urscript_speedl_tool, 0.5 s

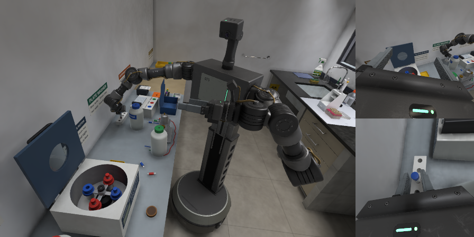R -431 835 1308, -10 69 72, 99 0 14, 30. L 54 297 537, -93 7 36, 36 32 87, 110. Base. Camera 940, 4 56 83, 100 -7 0

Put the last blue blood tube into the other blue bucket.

speedl(in_tool([0.016, 0.000, -0.014, 0.00, 0.00, 0.00]), a=5) # right
rq_move(221) # right
speedl(in_tool([0.000, 0.000, 0.000, 0.00, 0.00, 0.00]), a=5) # left
rq_move(0) # left
set_base([0.000, 0.000, 0.000])
